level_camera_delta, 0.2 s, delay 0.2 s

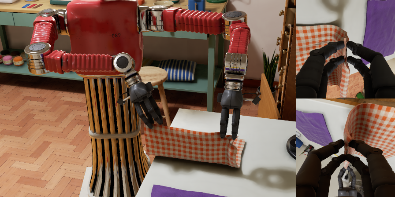R -10 757 1229, 43 75 -50, 28 42 86, 3, tips 19 -9 147, 18 10 148, -18 6 149, -18 -6 149. L 236 764 1147, -13 90 -41, -27 -43 -86, 0, tips 19 8 146, 18 -8 147, -18 -8 148, -18 10 147. Camera 1699, -2 47 88, 100 4 0

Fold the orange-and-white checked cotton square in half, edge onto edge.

R526535572508501498497t500507497i500489495m500486494r500514494 L529535571509502498499t500488495i500520490m500520490r500481491
